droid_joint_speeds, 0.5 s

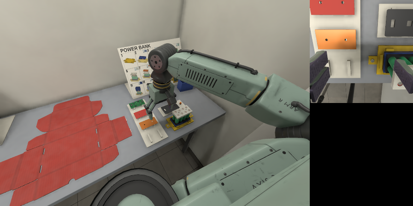R joints 100 110 -70 127 118 -93 26, 525 -178 100, 0 0 -100, 8 -100 0, 98. Torso joints 559. Base. Head -22 46. Camera 231 -31 489, 64 -26 -72, -38 -93 0

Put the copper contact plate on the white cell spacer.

[-0.27, -0.15, -0.23, 0.20, -0.26, 0.13, 0.38, 0.19, 0.000, 0.000, 0.000, 0.000, 0.00, 0.00]
